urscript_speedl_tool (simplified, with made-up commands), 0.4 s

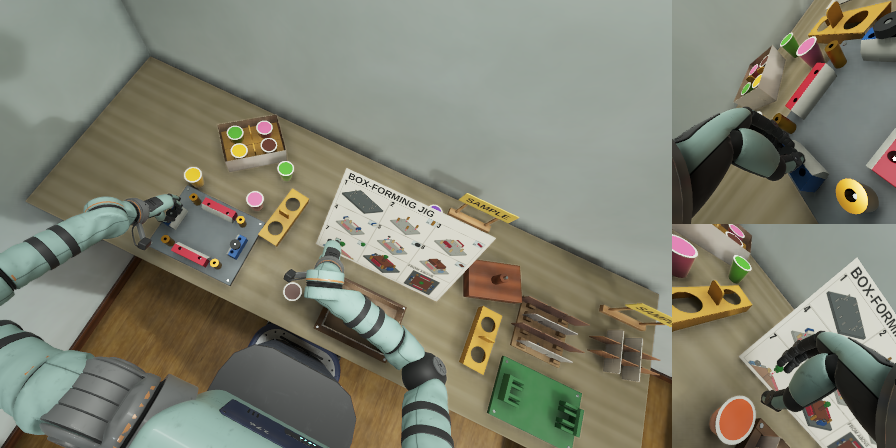R 71 848 179, 0 100 0, 34 0 94, 36, tips 12 15 105, 18 64 105, 4 64 105. L -349 902 301, 0 100 0, -58 0 -82, 12, tips 20 -29 103, 18 -51 104, 3 -55 105. Base. Camera 964, 10 95 30, 99 -11 0

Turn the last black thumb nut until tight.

right: speedl(in_tool([0.000, 0.000, 0.000, 0.00, 0.00, 0.00]), a=5)
right: rq_move(141)
right: set_thumb([0.000, 0.000, 0.000])
right: set_index([0.000, 0.000, 0.000])
right: set_middle([0.000, 0.000, 0.000])
left: speedl(in_tool([-0.001, -0.001, 0.000, 0.00, 0.00, 0.79]), a=5)
left: rq_move(255)
left: set_thumb([0.017, -0.003, 0.001])
left: set_index([-0.001, 0.005, -0.002])
left: set_middle([-0.001, -0.002, 0.002])
set_base([0.000, 0.000, 0.000])
